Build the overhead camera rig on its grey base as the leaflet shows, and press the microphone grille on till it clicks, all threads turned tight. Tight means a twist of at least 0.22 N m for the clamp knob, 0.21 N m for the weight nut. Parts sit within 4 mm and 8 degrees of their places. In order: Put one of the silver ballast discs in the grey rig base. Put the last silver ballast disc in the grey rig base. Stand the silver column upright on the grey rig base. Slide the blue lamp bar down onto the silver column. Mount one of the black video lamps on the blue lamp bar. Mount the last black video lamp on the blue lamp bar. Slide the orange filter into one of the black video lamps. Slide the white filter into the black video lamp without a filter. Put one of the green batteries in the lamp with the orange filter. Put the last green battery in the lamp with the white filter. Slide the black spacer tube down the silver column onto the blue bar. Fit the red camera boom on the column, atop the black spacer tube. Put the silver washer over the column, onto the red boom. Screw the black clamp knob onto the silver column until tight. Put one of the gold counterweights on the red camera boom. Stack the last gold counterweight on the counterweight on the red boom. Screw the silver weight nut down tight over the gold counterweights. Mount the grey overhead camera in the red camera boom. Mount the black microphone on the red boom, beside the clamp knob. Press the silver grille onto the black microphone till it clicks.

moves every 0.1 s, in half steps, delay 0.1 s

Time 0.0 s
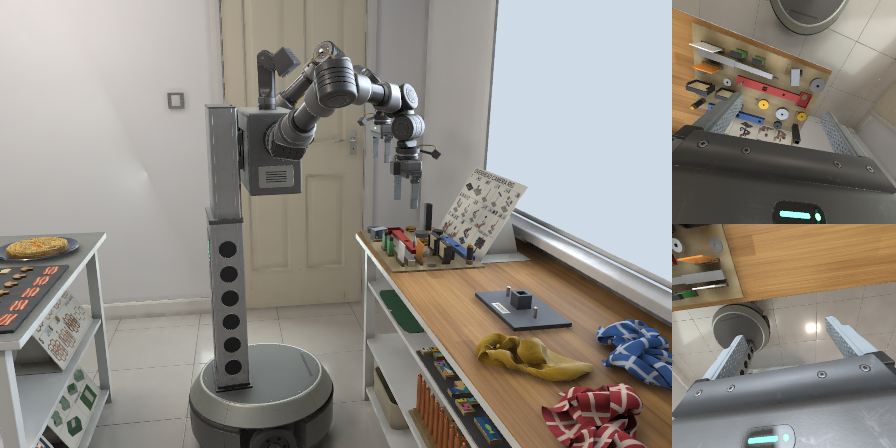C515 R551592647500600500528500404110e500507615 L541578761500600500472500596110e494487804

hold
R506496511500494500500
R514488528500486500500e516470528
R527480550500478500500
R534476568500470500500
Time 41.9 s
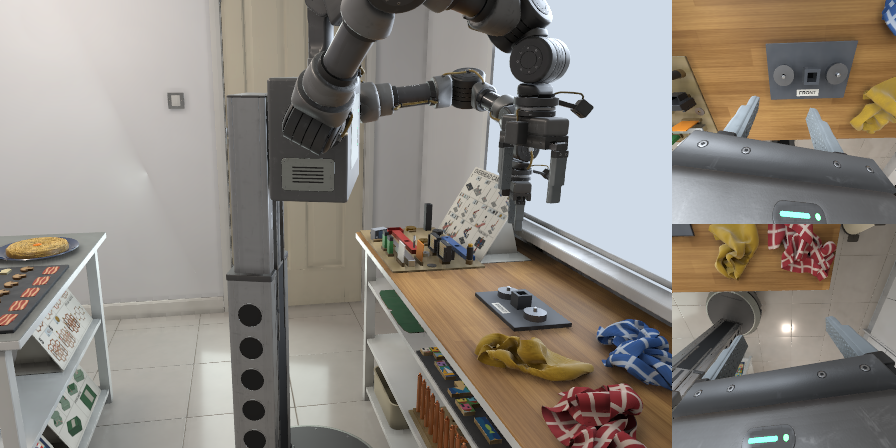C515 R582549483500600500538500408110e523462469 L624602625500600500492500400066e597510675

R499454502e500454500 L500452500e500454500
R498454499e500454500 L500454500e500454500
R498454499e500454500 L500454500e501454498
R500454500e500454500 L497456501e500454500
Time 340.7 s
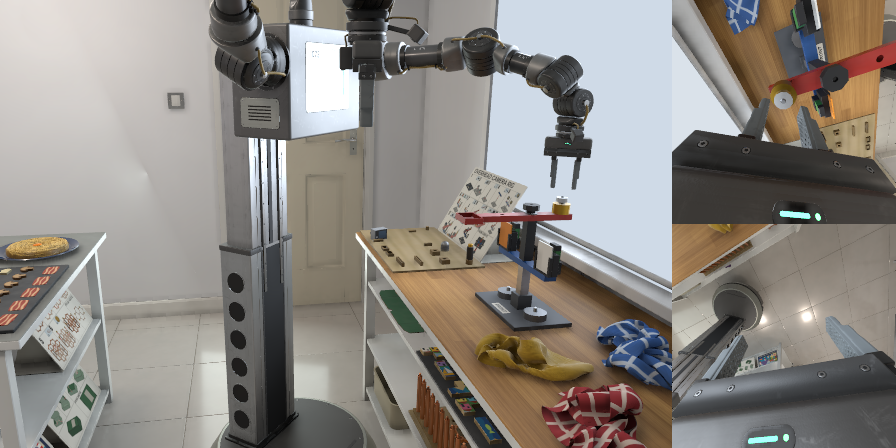C515 R513522493500600500498500400110e453434503 L649571611499600499408500539040e600485649

L502492501
L502496501
hold
hold
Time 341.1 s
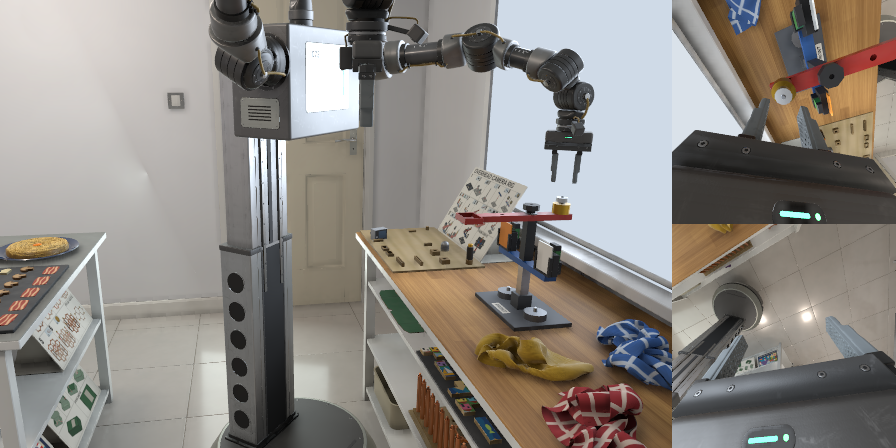C515 R514522493500600500498500400110e453434503 L649569611499600499408500539040e600484649

hold
B496500500
B484500500
B471500500
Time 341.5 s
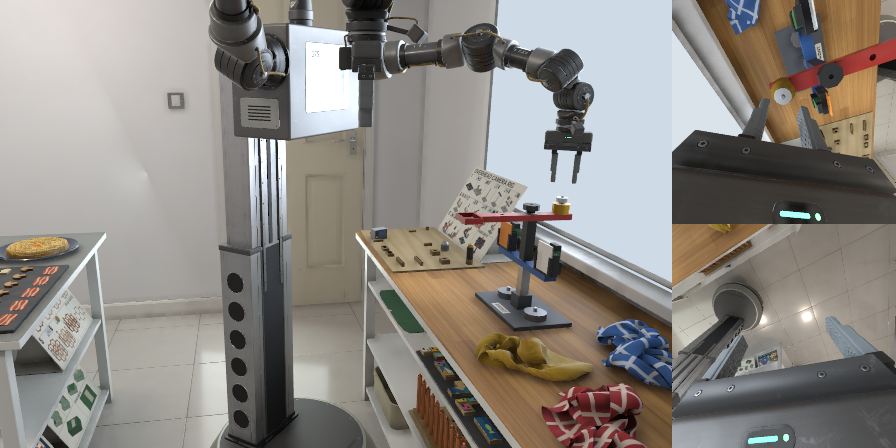C515 R512522493499600500498500400110e451434505 L648570611499600499408499539040e597484650

B467500501
B475500501
hold
hold
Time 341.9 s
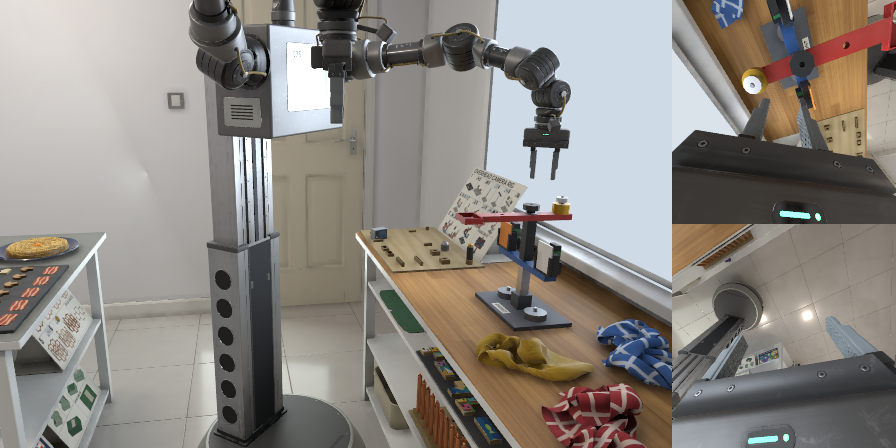C515 R500520501501600499498499400110e443434509 L636567618500600498408501539040e589484655

hold
hold
hold
hold
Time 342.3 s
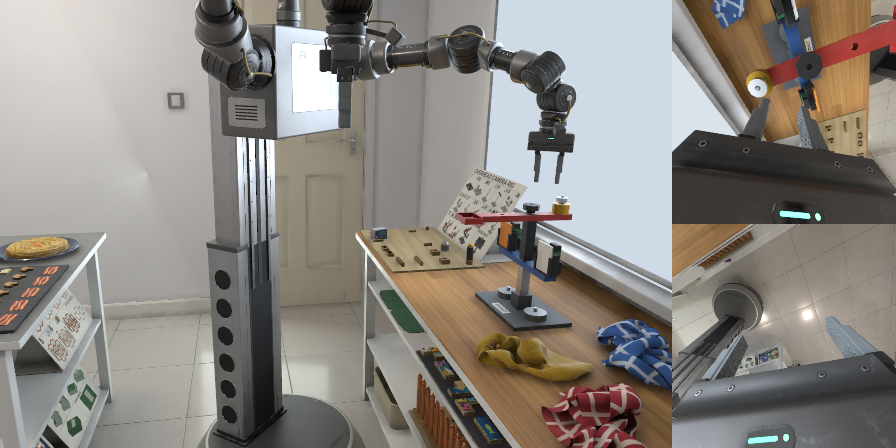C515 R505522498499600500498500400110e443434510 L640570616498600499408499539040e589484655

hold
hold
hold
hold
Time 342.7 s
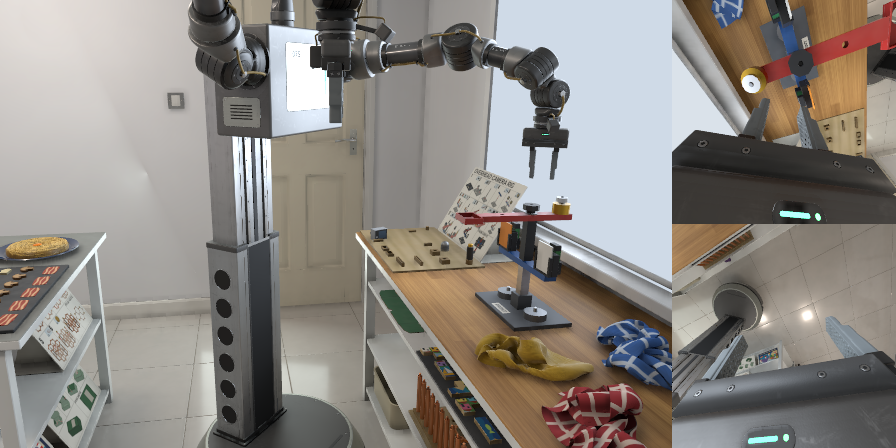C515 R501521500500600500498500400110e442434510 L637568618500600498408500539040e589484655

hold
L484508524
L466514551e532492585
L453524576e540496618
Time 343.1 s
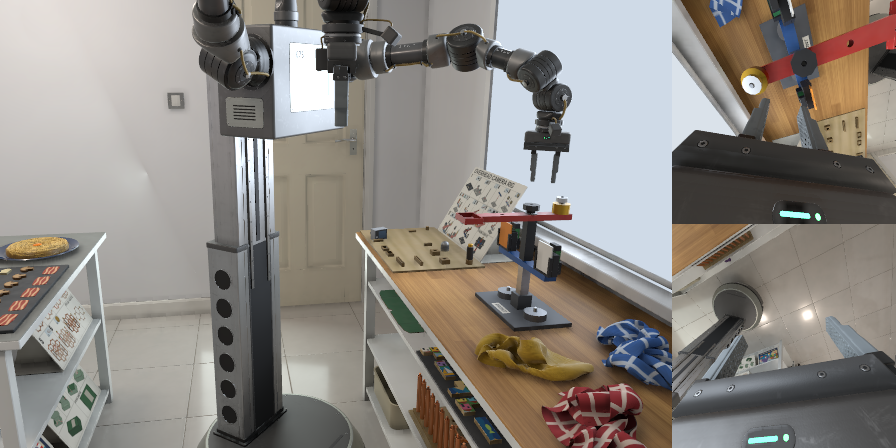C515 R503522498500600500498500400110e443434510 L637570619499600499408500539040e590483658

L449534587
L445540590
L443542591
L438540591
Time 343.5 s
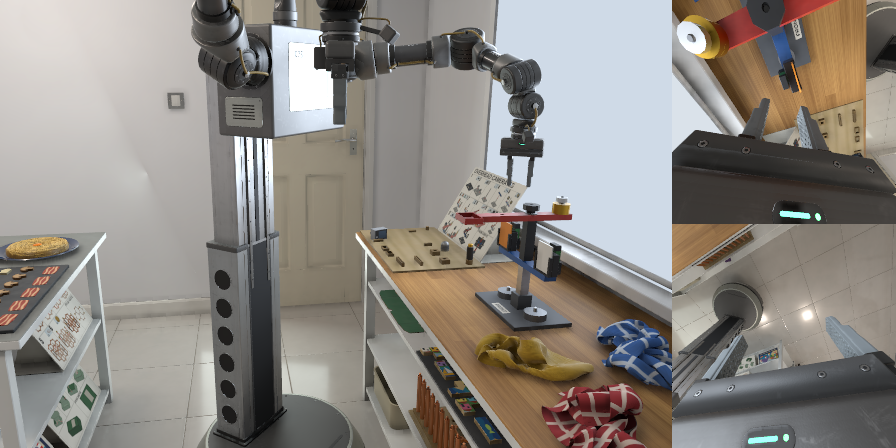C515 R503521500500600500498500400110e443434510 L627577637500600499408500539040e597483683

L437538593501500503505
L437538593503496503500
L440540598507492505508
L440542598512486507500
